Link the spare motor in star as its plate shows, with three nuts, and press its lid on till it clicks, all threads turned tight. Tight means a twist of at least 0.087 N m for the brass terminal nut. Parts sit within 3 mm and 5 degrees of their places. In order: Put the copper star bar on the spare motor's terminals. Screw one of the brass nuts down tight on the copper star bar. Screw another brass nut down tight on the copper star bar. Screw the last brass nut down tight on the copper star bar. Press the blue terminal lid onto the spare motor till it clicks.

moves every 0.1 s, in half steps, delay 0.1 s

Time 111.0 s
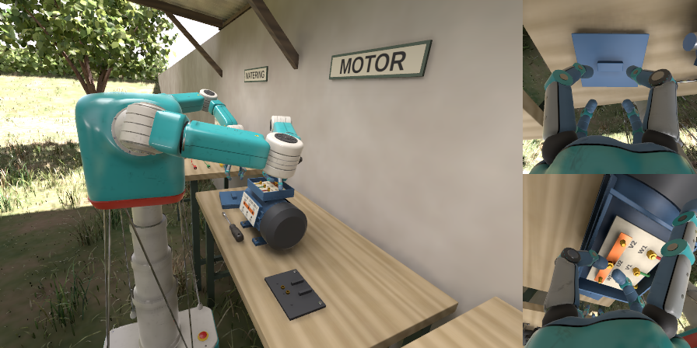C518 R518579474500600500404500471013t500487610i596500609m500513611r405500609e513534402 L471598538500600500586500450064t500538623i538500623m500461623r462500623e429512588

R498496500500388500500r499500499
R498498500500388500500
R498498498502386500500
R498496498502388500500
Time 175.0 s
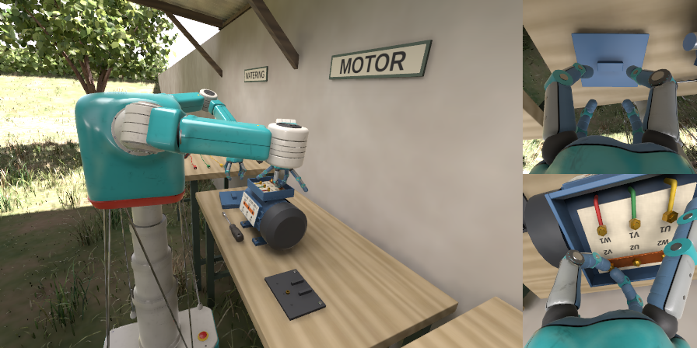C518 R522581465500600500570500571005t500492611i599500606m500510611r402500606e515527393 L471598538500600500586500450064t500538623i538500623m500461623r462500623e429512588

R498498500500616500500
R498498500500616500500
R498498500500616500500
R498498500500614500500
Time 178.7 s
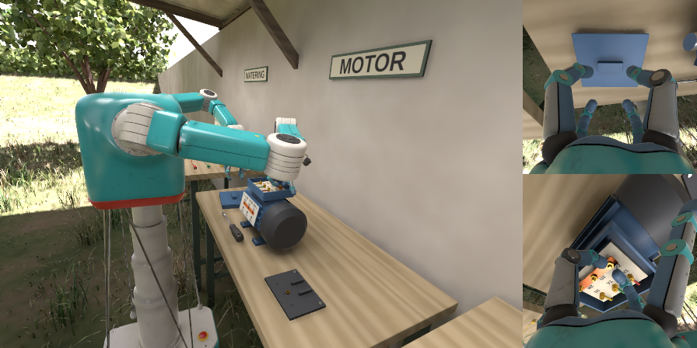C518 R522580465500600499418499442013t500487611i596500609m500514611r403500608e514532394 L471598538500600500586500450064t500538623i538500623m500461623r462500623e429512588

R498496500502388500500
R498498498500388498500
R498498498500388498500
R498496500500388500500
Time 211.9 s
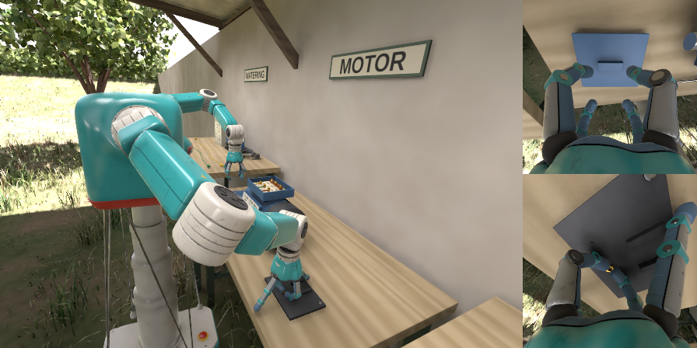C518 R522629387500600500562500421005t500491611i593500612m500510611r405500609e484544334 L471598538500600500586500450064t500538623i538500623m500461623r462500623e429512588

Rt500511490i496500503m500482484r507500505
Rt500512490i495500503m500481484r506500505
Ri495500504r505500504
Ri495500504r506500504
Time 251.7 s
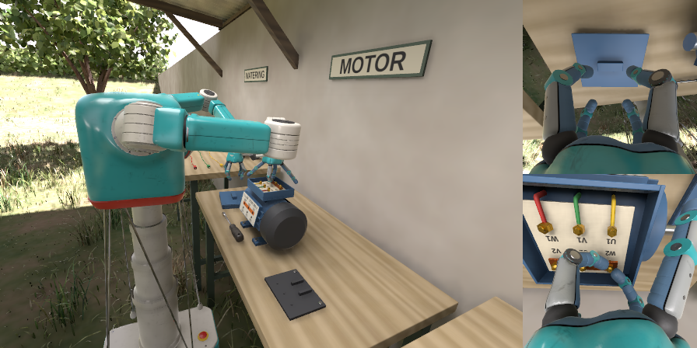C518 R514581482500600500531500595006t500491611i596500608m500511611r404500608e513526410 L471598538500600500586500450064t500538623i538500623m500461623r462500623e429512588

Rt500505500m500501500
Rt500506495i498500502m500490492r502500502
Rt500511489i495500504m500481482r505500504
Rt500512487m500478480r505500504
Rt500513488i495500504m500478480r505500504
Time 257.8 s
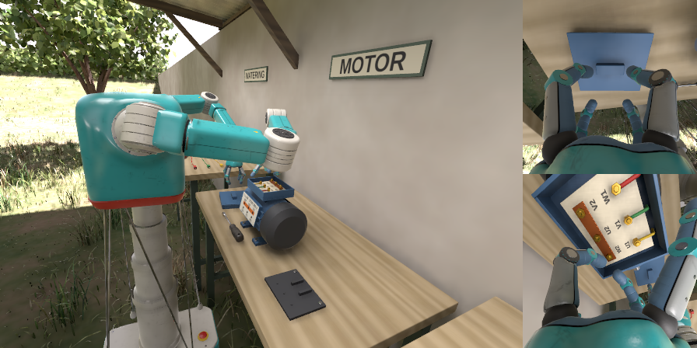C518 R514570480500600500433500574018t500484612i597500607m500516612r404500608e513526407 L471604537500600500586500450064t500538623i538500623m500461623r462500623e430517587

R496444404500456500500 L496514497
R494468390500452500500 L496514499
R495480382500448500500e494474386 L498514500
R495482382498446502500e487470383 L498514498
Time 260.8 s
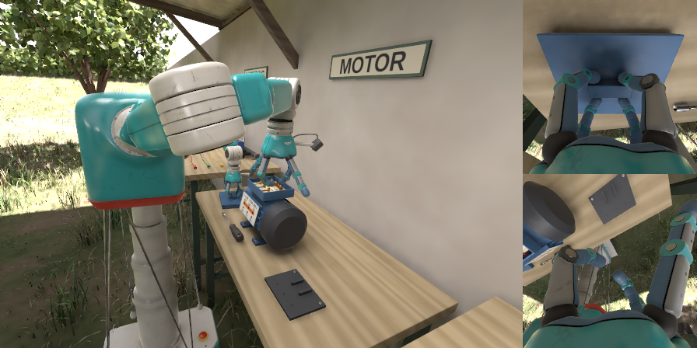C518 R512552395500600500422500437019t500484612i595500610m500516612r404500608e481504330 L470622537500600500586500449037t500524624i526500623m500474623r474500623e433529585

Li495500500m500505500r505500500
Li499500500m500505500r503500500
Lt500497499i495500498m500504498r505500498
Lt500491497i486500494m500513494r513500494
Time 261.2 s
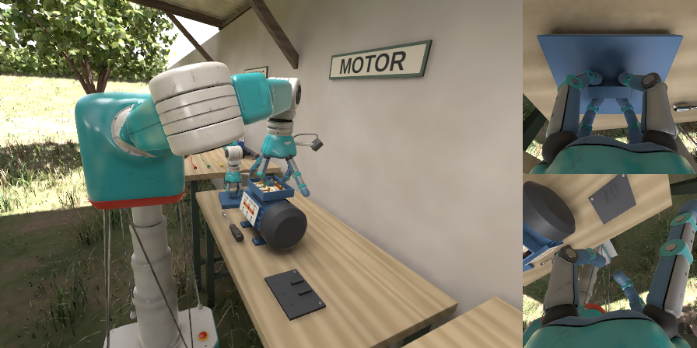C518 R512552395500600500422500437019t500484612i595500610m500516612r404500608e481504330 L470622537500600500586500449034t500525623i524500624m500478624r477500624e433528585

Lt500485494i478500489m500520489r521500489
Lt500485493i476500488m500522488r522500488
L500496498r521500489
L500490498t500487494
L500482498i478500489
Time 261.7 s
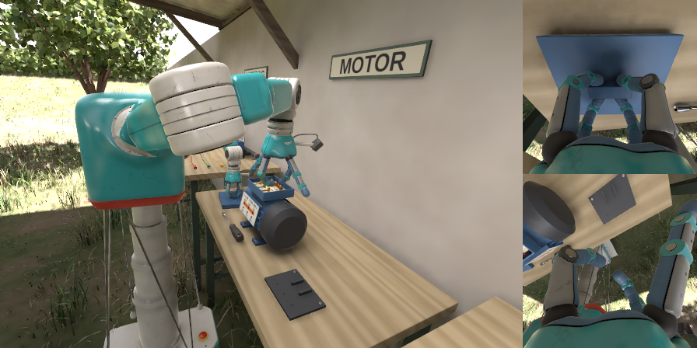C518 R512552395500600500422500437019t500484612i595500610m500516612r404500608e481504330 L470622537500600500586500449029t500522622i521500623m500479622r480500622e433528585

L498464500
L498442500
L500410498e491440509
L501386494e487424506
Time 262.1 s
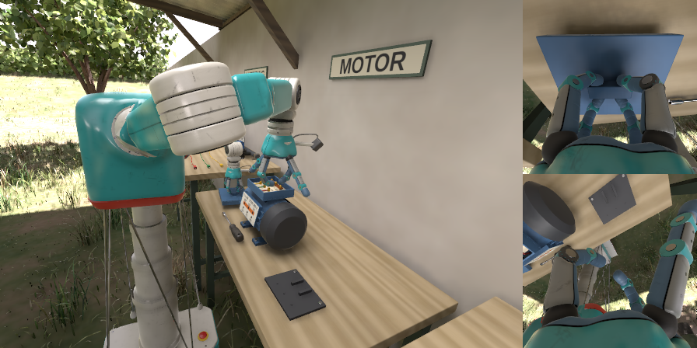C518 R512552395500600500422500437019t500484612i595500610m500516612r404500608e481504330 L470613537500600500586500450029t500522622i521500623m500479622r480500622e431520587

L504378488e490426501
L509380483
L516384472500498500500
L522390461500496500500
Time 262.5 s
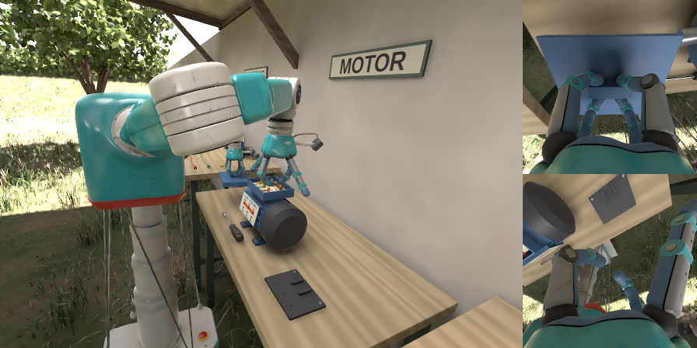C518 R512552395500600500422500437019t500484612i595500610m500516612r404500608e481504330 L472588534500600500586500450029t500522622i521500623m500479622r480500622e430505586

L532398446500494500500
L540410433500494500500
L548430418500494500500e560466436
L556448409500492500500e566474425
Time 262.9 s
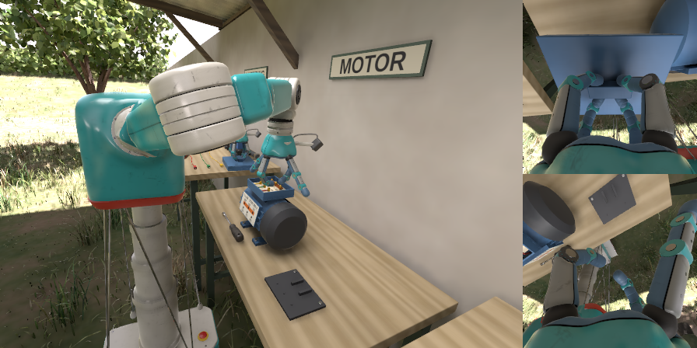C518 R512552395500600500422500437019t500484612i595500610m500516612r404500608e481504330 L480568522500600500588500453029t500522622i521500623m500479622r480500622e439496576

L559466403500492500500i478499489m500521490r520499490e569488415
L561482402500494500500e566500411
R498496500 L561492402498494500500i478499489r520499490e563506402
L561498400498494500500i478499489r520499490
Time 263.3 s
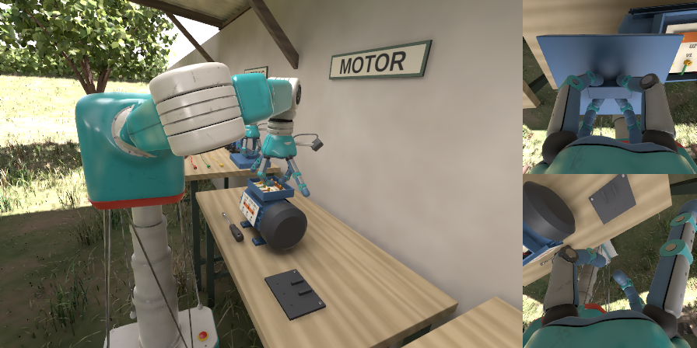C518 R512552395500600500422500437019t500484612i595500610m500516612r404500608e481504330 L495562498500600500591500459029t500522622i521500623m500479622r480500622e454496556

L561502400500494498500i478499488r520499490
L559504403500494498500i478499488r520499490
L551510414500494498500i478498488r520498490
L542514431500494498500i478498488r520498490
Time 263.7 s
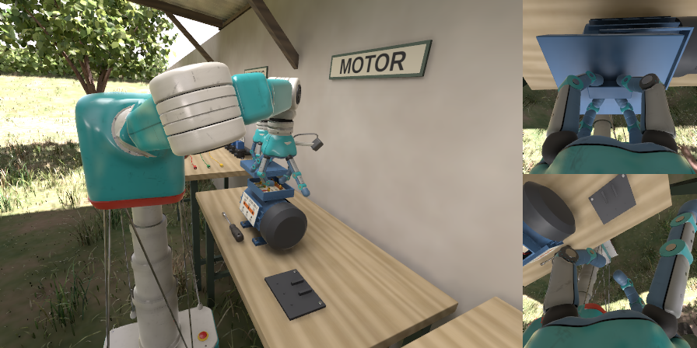C518 R512552395500600500422500437019t500484612i595500610m500516612r404500608e481504330 L507564479500600500593500462029t500522622i521500623m500479622r480500622e463500533

L526516457i478498488r520498490
L513514480i478498488r520498490
L505508495i478498488r520498490
Li478498488r520498490
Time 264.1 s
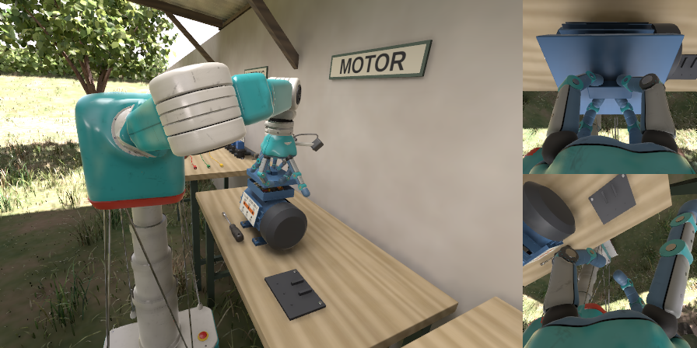C518 R512552395500600500422500437019t500484612i595500610m500516612r404500608e481504330 L512568471500600500593500464029t500522622i521500623m500479622r480500622e464504524

Li478498488r520498490
Li478498488r520498490
Li478498488r520498490
L495496503i478498488r520498490
L491498505500502500500i478498488r520498490
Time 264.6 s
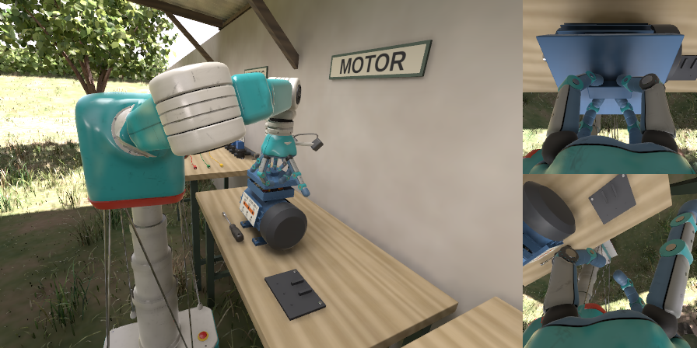C518 R512552395500600500422500437019t500484612i595500610m500516612r404500608e481504330 L512568471501600500593500464029t500522622i521500623m500479622r480500622e464504525

L493502505i478498488r520498490
L496504501i478498488r520498490
L498506500i478498488r520498490
L498506500i478498488r520498490
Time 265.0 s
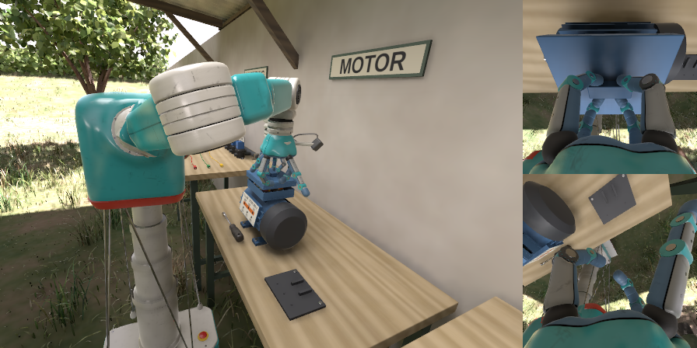C518 R512552395500600500422500437019t500484612i595500610m500516612r404500608e481504330 L511569472500600500593500464029t500522622i521500623m500479622r480500622e464505526

L498506500i478498488r520497490
L498506498i478497488r520497490
L498508498i478497488r520497490
L498508500i478497488r520497490
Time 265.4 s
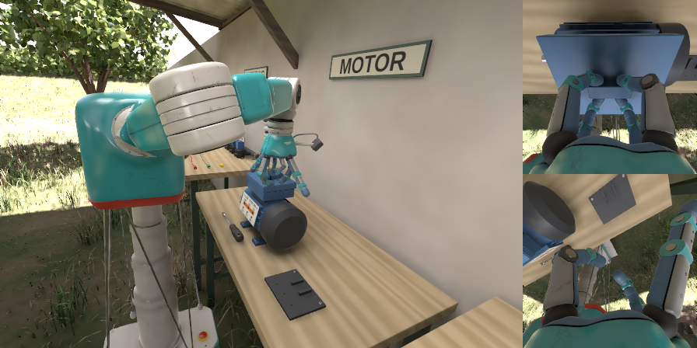C518 R512552395500600500422500437019t500484612i595500610m500516612r404500608e481504330 L511572472500600500593500463029t500522622i521500623m500479622r480500622e464506526

L498506500i478497488r520497490
L498506500i478497488r520497490
L498508500i478497489r520497491
L498514500i478497489r520497491
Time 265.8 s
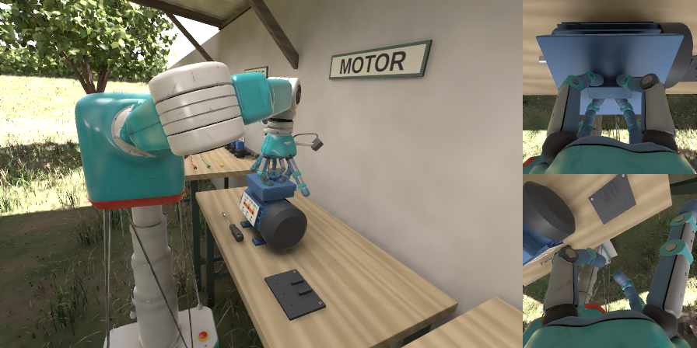C518 R511552395500600500422500437019t500484612i595500610m500516612r404500608e481504330 L511573472501600500593499463029t500522622i521500622m500479622r480500622e464507526

L498518500i478497489r520497491
L498496500t500487494i478497489m500520490r519497491
Lm500521489r520500489
L500498500
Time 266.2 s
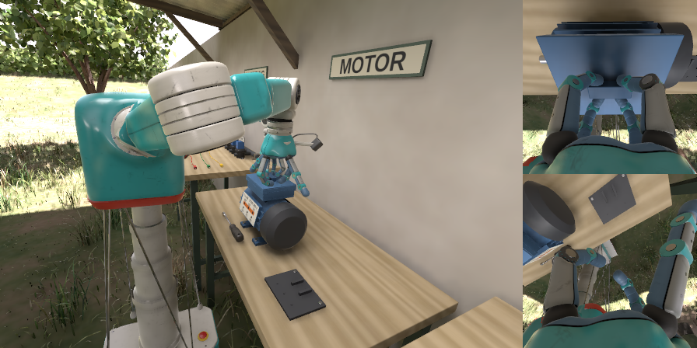C518 R512552395500600500422500437019t500484612i595500610m500516612r404500608e481504330 L511573472500600500593500463029t500522622i521500622m500479622r480500622e464507526

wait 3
L498502500
L498506500
L498510502
L498514500
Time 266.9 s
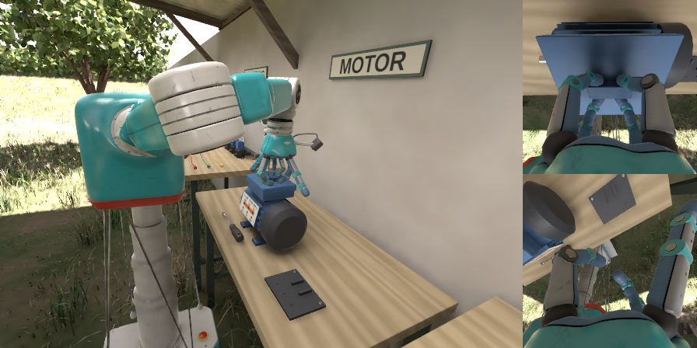C518 R511552395500600500422500437019t500484612i595500610m500516612r404500608e481504330 L511574472501600500593499464029t500522622i522500622m500480622r480500622e465507526

L498518500
L498522502
L498526502
L498530502
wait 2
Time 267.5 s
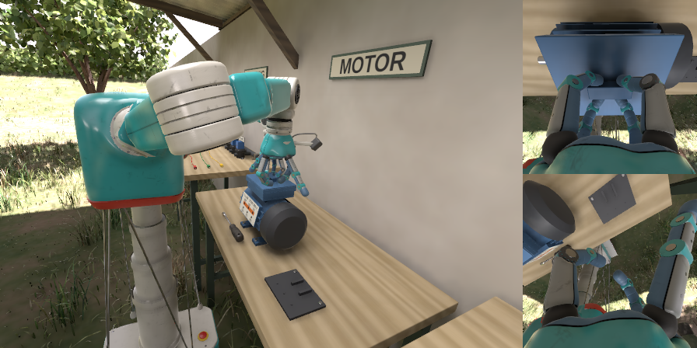C518 R511552395500600500422500437019t500484612i595500610m500516612r404500608e481504330 L511574472501600500593499464029t500522622i522500622m500480622r480500621e465507526

L498518502
L498508500
L498498500
L498490500
L498490500
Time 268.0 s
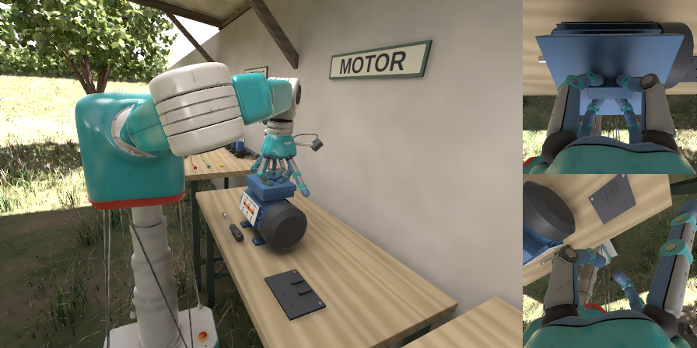C518 R512552395500600500422500437019t500484612i595500610m500516612r404500608e481504330 L511574472500600500593500463029t500522622i521500622m500479622r480500622e464507526

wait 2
L498496500t500493498i489500496m500511496r511500496
L498498500t500500499i499500500m500501500r501500500
Lt500501500i501500500m500499500r499500500
Lt500503500i502500500m500497500r498500500
Lt500503500i503500500m500497500r497500500
L498496500t500509500i509500500m500490500r490500500
L498482500t500519501i520500500m500479500r479500500
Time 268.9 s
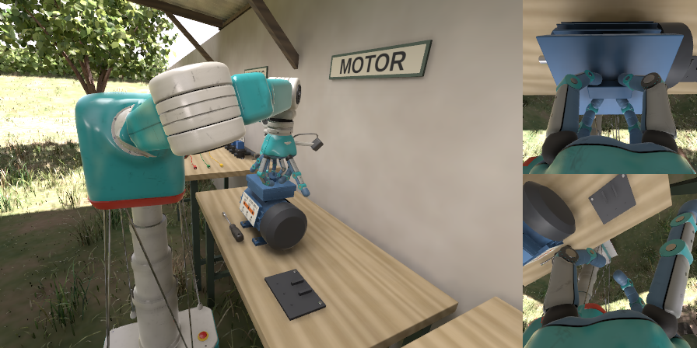C518 R512552395500600500422500437019t500484612i595500610m500516612r404500608e481504330 L511573472500600500593500463039t500527622i526500623m500475623r475500623e464507526

L498462502t500514501i517500500m500483500r482500500
L489430506i511500500m500489500r488500500
L477404517t500502500r496500500
L455414542
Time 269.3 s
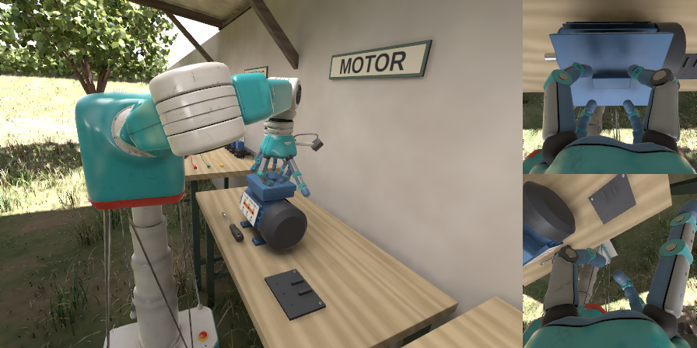C518 R512552395500600500422500437019t500484612i595500610m500516612r404500608e481504330 L509560474501600500593500464069t500541623i541500623m500459623r459500623e463499529

L434440563
L430460567
L437472559
L455482542
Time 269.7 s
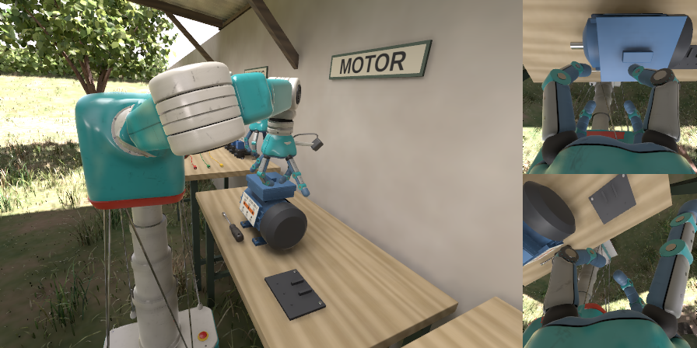C518 R512552396500600500422500437019t500484612i595500610m500516612r404500608e481504330 L497551486501600500593499464069t500541623i541500623m500459623r458500623e455490547

L474488525
L488494510
hold
hold
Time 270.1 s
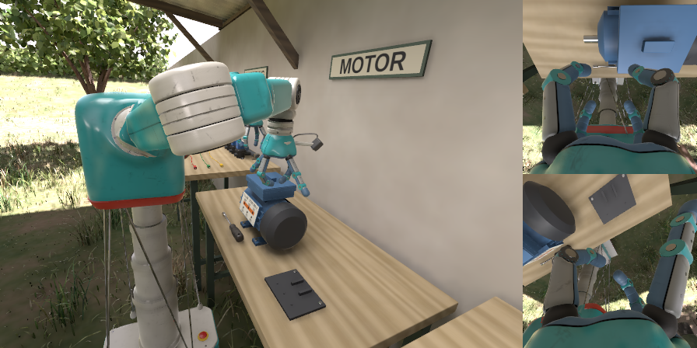C518 R512552395500600500422500437019t500484612i595500610m500516612r404500608e481504330 L492549491500600500593500464069t500541623i542500623m500459623r458500623e453489552

hold
hold
hold
hold
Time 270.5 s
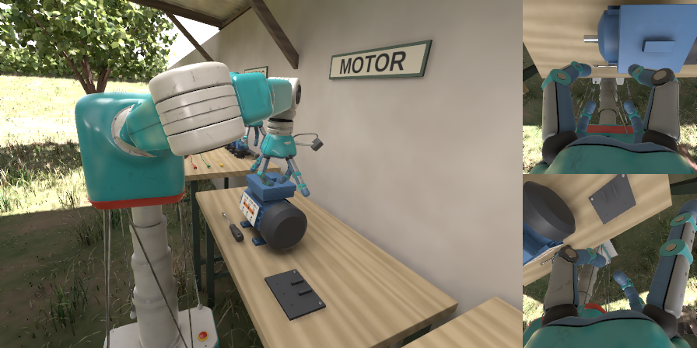C518 R512552395500600500422500437019t500484612i595500610m500516612r404500608e481504330 L492549490500600500593500464069t500541623i542500623m500459623r458500623e453489551

hold
hold
hold
hold
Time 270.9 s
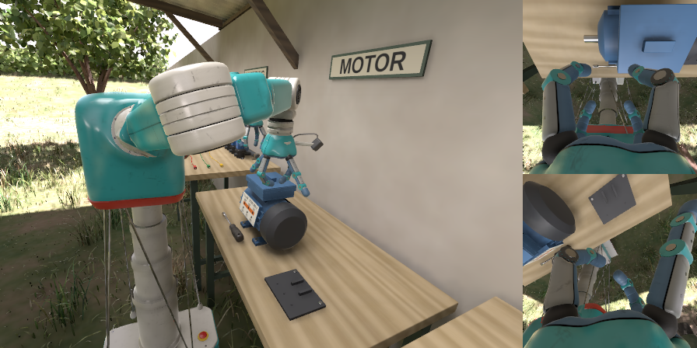C518 R512552395500600500422500437019t500484612i595500610m500516612r404500608e481504330 L492549490500600500593500464069t500541623i542500623m500459623r458500623e453489551

done
